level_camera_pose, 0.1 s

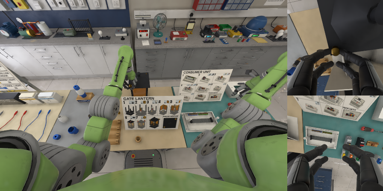R 588 487 323, -1 100 0, 97 0 23, 39, tips 18 -27 147, 18 28 146, -18 28 146, -18 -28 146. L -104 559 452, -2 99 -11, 99 0 -14, 18, tips 18 18 145, 18 -17 145, -18 -11 143, -18 10 143. Base. Head -2 56. Camera 800, 0 83 56, 100 0 0
R647622331499600500597500523039t500500500i500500500m500500500r500500500 L474640363498599489599500486018t500500500i500500500m500500500r500500500 B500500500 E500500

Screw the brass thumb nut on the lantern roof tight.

Rr500501500 L474640363498599490599500486019t500499500i500502500m500498502r500502502
